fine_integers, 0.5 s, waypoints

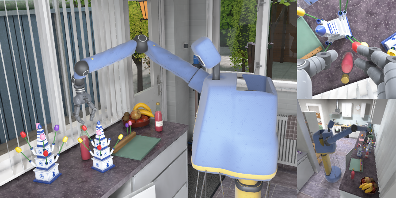R 855 -7 1278, -10 -1 -100, 70 71 -8, 37, tips 0 -30 177, 15 30 178, -15 29 178. Base. Camera -48 1626 1950, 27 -92 -29, -96 -27 -5
85523,-689,127812,-11616,-28263,767,3726,0,-3022,17656,1517,2996,17757,-1517,2911,17806,0,0,0

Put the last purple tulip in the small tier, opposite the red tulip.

81012,-18622,126693,-14161,-27452,489,3886,0,-3145,17663,1517,3050,17752,-1517,3001,17775,3,7,7
